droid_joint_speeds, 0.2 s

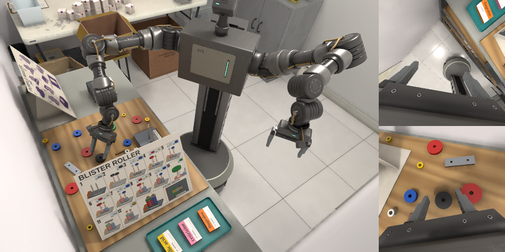R joints 98 43 -123 97 -42 -26 -37, 656 -343 58, 57 -4 -82, -7 -100 0, 63. L joints -29 140 32 103 -69 38 137, 479 415 315, 0 0 -100, 0 -100 0, 110. Torso joints 735. Base. Camera 1188 245 1090, -63 -19 -75, -37 92 8

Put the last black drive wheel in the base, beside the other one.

[-0.08, -0.01, -0.01, -0.03, 0.07, -0.05, -0.03, 0.43, 0.00, 0.01, 0.00, 0.00, 0.00, 0.00, 0.01, 0.00, 0.000, 0.000, 0.000, 0.00]
